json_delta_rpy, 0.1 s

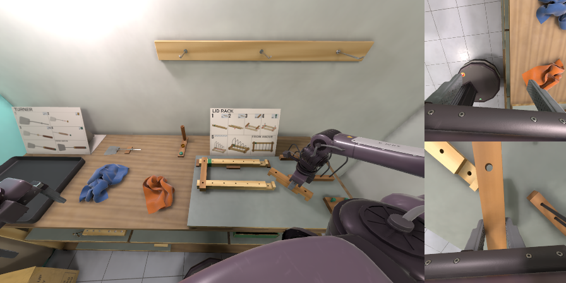R 287 -515 103, 0 0 -100, 38 -92 0, 31. L 399 325 326, 0 0 -100, 84 -54 0, 110. Base. Camera 130 -34 719, 65 -28 -70, -39 -92 0

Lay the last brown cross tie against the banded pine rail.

{"right": {"position": {"x": 17.2, "y": 8.3, "z": 0.1}, "rotation": {"roll": 0.0, "pitch": 0.2, "yaw": -7.1}, "grip": 0.00}, "left": {"position": {"x": -0.5, "y": 0.0, "z": 0.2}}}
